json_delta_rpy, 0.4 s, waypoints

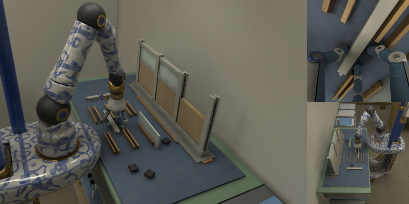R 354 161 29, 0 0 -100, 100 0 0, 44, tips 0 -30 147, 26 15 146, -26 15 146. Base. Camera -46 -853 818, 43 74 -51, 89 -46 9

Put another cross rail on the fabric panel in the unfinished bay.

{"arm": {"position": {"x": 0.1, "y": 0.1, "z": -3.2}, "rotation": {"roll": 0.1, "pitch": -0.2, "yaw": 0.0}, "grip": 0.25, "thumb": {"thumb_x": 0.0, "thumb_y": 0.5, "thumb_z": 0.1}, "index": {"index_x": -6.3, "index_y": -3.2, "index_z": 0.0}, "middle": {"middle_x": 6.3, "middle_y": -3.2, "middle_z": 0.0}}, "base": {"forward": 0.0, "left": -0.1, "turn_left": 0.0}}
